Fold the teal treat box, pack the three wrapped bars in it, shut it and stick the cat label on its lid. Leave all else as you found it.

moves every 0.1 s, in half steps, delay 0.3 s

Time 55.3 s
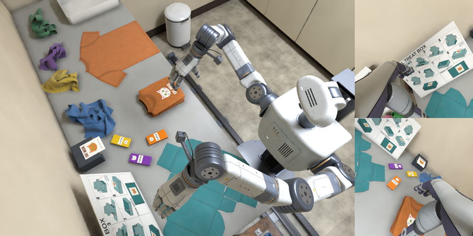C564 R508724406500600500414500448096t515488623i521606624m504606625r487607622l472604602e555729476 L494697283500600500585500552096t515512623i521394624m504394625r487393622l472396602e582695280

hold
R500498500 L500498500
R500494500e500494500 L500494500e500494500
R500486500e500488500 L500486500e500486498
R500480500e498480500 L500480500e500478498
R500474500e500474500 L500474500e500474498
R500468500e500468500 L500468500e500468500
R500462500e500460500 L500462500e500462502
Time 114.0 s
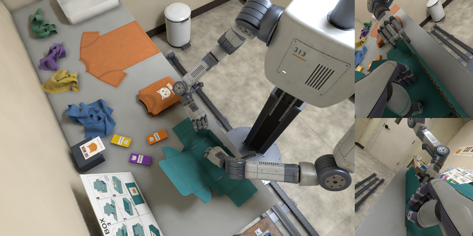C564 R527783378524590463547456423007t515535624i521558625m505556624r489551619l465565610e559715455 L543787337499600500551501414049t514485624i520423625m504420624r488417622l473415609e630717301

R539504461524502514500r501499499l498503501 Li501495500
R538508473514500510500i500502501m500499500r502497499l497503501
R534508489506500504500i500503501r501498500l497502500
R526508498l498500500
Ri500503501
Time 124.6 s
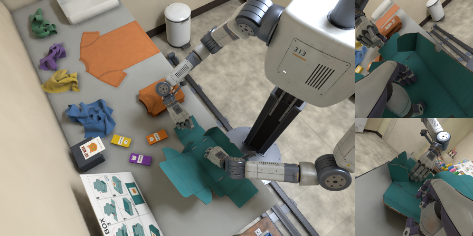C564 R508777377517596477558472424029t516517606i516578608m506544575r490540566l479539560e540712453 L543787337499600500551500414051t514487624i521423624m504419625r488417622l473415609e629717302

R504508488496500498500t499498501
R490518514490500496500
R484528532484500494500t499496501
R495532542478498498500
R511534544476498506500t501491502
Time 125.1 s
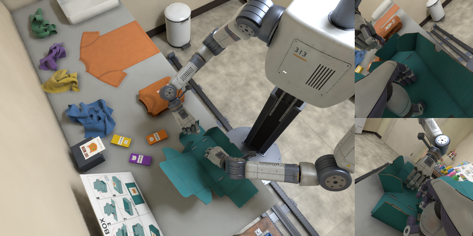C564 R513774371518595476558470424025t516521606i516578608m506544575r490540566l479539560e542714452 L543787337499600500551500414051t514486624i521422625m504419625r488417622l473415609e629717302

R525534544476498508500t504490503
R531532538476498508500
R526526520484498504500t508495502
Rt510498501
Rt510501500
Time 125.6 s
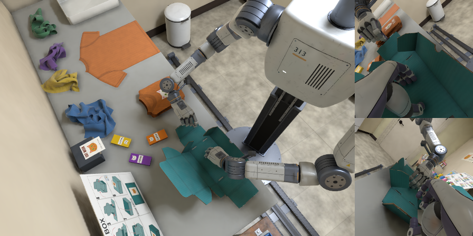C564 R512778382513590457561459432030t509515607i516578608m506544575r490540566l479539560e550712457 L543787338499600500551500414051t513488624i521423624m505421625r488417622l473415609e630717302

R510510492498500494500t510502499
Rt509504499
Rt508505498
hold
Rt507504498
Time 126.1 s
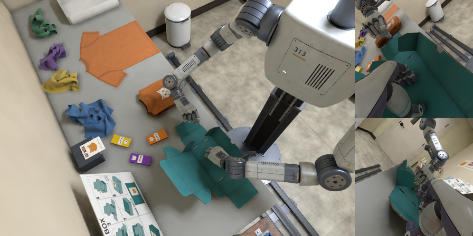C564 R513779384511588453562457435034t515512608i516578608m506544575r490540566l479539560e551712457 L543787338499600500551500414051t513489624i522424624m505421624r488417622l473415609e630717301

hold
hold
hold
hold
R514512510500504496500
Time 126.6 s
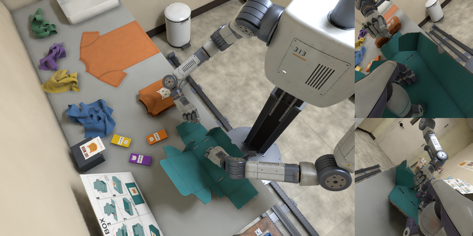C564 R513779384511588453562457435028t516518606i516578608m506544575r490540566l479539560e551712457 L544787338499600500551500414051t513489624i522424624m505421624r488417622l473415609e630717301

R514510526500508496500
R508506520t505499500
R502504508
Rt497499501
Rt494499501
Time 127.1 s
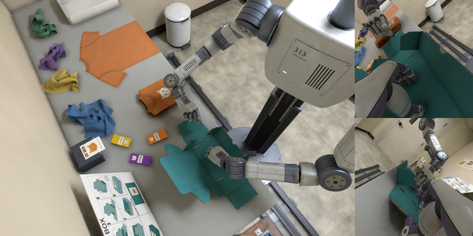C564 R515780387511588453560456433028t520518606i516578608m506544575r490540566l479539560e554712459 L544787338499600500551500414053t513489624i522422624m505420625r488417622l473415609e630717302

hold
hold
Rt499499501i499501502
Rt501496508i499506510
Rt502486515i499517516
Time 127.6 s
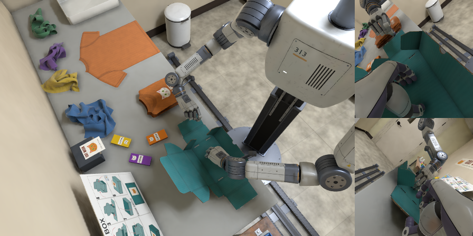C564 R515780388511587453559456433029t517517607i516578608m506544575r490540566l479539560e554712459 L544787338499600500551500414053t513489624i522422624m505420625r488417622l473415609e630717302

Rt498478514i500521513
Rt499478507i501515505
Rt499487501i501507500
Rt499495500i500505499
Rt499497499
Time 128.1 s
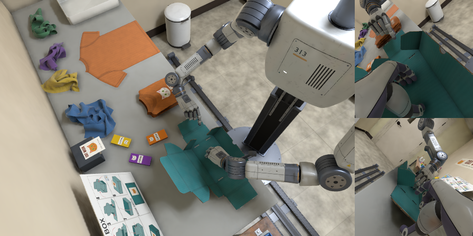C564 R515780388511587452559456433063t516494624i515601625m506544575r490540566l479539560e554712459 L544787338499600500551500414053t513489624i522422624m505420625r488417622l473415609e630717302

hold
Rt500503501i500499501
R504502496498502500500t500505502i500495502
R514504490498504498500
R522506484498506498500
